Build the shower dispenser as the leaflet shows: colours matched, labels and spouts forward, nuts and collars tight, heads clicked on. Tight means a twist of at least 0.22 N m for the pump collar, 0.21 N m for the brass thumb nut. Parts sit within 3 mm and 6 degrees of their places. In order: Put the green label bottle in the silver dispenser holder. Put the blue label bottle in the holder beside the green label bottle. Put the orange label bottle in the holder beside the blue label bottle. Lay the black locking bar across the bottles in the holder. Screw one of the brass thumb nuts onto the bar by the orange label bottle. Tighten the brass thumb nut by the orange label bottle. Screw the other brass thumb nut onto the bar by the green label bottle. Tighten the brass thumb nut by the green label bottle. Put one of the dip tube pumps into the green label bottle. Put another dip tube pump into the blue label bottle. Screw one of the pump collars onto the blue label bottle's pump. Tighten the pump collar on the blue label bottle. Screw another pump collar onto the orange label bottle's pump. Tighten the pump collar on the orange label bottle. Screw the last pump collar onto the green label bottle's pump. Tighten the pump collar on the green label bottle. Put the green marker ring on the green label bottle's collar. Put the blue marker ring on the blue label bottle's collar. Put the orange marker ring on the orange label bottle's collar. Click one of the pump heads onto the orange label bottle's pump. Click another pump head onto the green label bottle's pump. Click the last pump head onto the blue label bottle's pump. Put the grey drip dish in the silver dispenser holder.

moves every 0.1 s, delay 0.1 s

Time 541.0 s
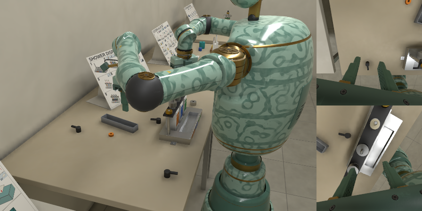C527 R530632557500600501591500542058e562577621 L476621478500600500550500586039e493574409

R533521546500468499500
R525526546500468499500
R519531547501468499500
R512535545501468500500
R507538544501468500500
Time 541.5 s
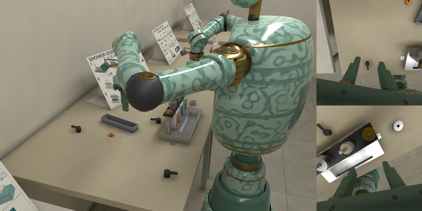C527 R545644582500600500552499585058e589577638 L476621478500600500550500586039e493574409

R504540544501469500500
R503540543500470500500
R502541542500473500500
R502540540501476500500
R502536532501481500500
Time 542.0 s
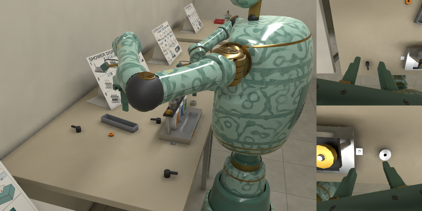C527 R548666605501600500499500600058e604582641 L476621478500600500550500586039e493574409

R501528521501487501500
R500516511501493501500
hold
hold
hold
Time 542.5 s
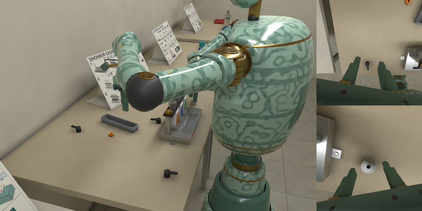C527 R549678615501600501477499597058e605586641 L476621478500600500550500586039e493574409

hold
hold
hold
R499499499
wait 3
R502501500
R503502500
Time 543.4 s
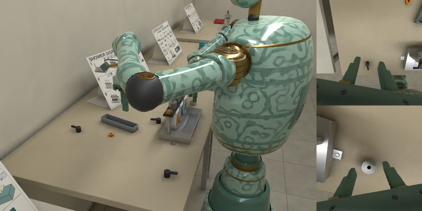C527 R548678615500600501477499597058e605586641 L476621478500600500550500586039e493574409

R503503500
R502504500
R501505500
R500505499
R500505499
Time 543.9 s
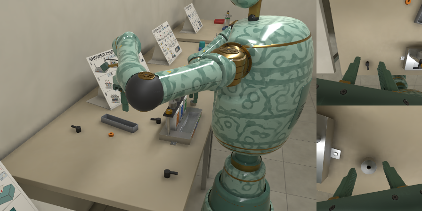C527 R549680615500600501477499597058e605587641 L476621478500600500550500586039e493574409

R500505500
R501505500
R501505500
R500505500
R500505500
